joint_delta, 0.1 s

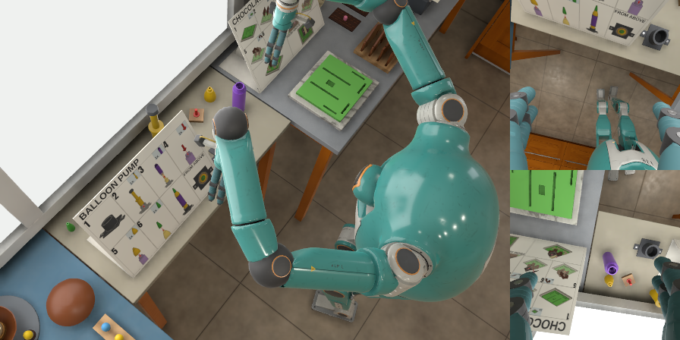R joints 119 65 -78 70 -73 107 123, 540 -278 350, 0 0 -100, 0 100 0, 126, tips 0 -75 146, 12 74 147, -12 74 147. L joints 117 58 -64 79 -73 114 -37, 497 178 376, 0 0 -100, 0 -100 0, 126, tips 0 75 145, 12 -74 147, -12 -74 147. Torso joints 461. Base. Camera 299 647 1466, 12 -42 -90, -92 -40 6

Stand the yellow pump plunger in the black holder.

R500499500498500501500500 L500500500500500500499500 B535532481
